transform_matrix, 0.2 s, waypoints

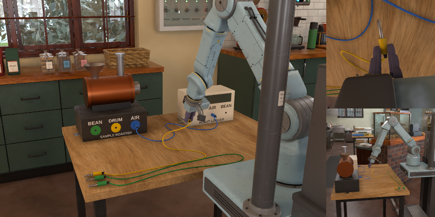R 561 79 885, 40 6 -92, 18 -98 2, 12. Camera -625 671 1344, 88 -36 -30, -38 -93 0
matrix: 0.900 0.183 0.396 0.561 0.176 -0.983 0.055 0.079 0.400 0.020 -0.916 0.885; gripper: 0.012

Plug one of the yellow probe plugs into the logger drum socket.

matrix: 0.896 0.004 0.444 0.602 0.003 -1.000 0.003 0.004 0.444 -0.001 -0.896 0.863; gripper: 0.000
